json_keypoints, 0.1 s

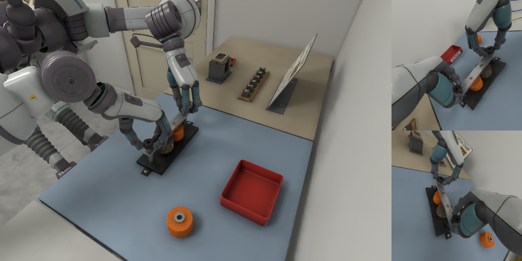R 702 -93 948, 0 -1 -100, 69 73 -1, 22, tips 21 37 153, 34 81 154, 9 79 154. L 702 90 948, -1 0 -100, -91 41 1, 22, tips 21 -36 153, 34 -79 155, 8 -79 154. Base. Camera 1019 -399 1373, -36 65 -67, 87 49 0
{"right": {"points": [702.4, -92.1, 1068.2, 687.8, -108.7, 948.4, 716.9, -78.0, 948.1], "thumb": [21.3, 37.3, 152.9], "index": [34.1, 80.7, 154.4], "middle": [8.6, 79.1, 154.5]}, "left": {"points": [703.5, 90.1, 1068.4, 683.1, 98.6, 948.6, 721.6, 81.5, 948.3], "thumb": [20.9, -36.2, 152.8], "index": [33.9, -78.9, 154.6], "middle": [8.4, -78.6, 154.0]}, "base": [0.0, 0.0, 0.000]}

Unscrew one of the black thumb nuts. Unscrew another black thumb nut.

{"right": {"points": [701.7, -94.0, 1071.2, 695.9, -105.7, 951.2, 706.7, -80.7, 951.3], "thumb": [22.4, 53.5, 148.2], "index": [32.6, 71.6, 151.7], "middle": [8.9, 70.7, 151.7]}, "left": {"points": [701.7, 89.9, 1069.4, 687.9, 90.8, 949.5, 715.2, 88.9, 949.4], "thumb": [23.2, -51.0, 148.7], "index": [33.0, -70.6, 152.3], "middle": [8.2, -71.4, 151.1]}}
